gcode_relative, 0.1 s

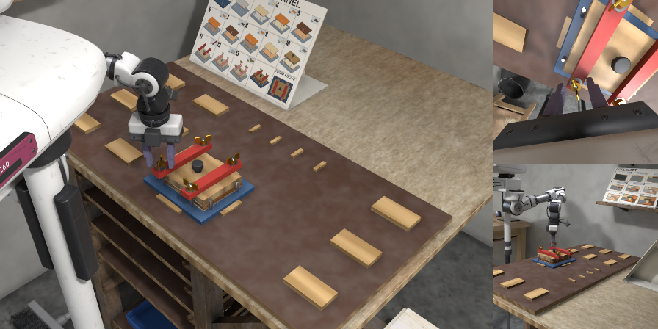R 545 -74 975, 1 0 -100, 27 -96 1, 40. Base. Camera -378 -644 1837, 72 28 -63, 36 -93 0

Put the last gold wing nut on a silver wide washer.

G91 G1 X-9.6 Y2.7 Z0.2 A-0.1 B0.4 C1.0 S39.9
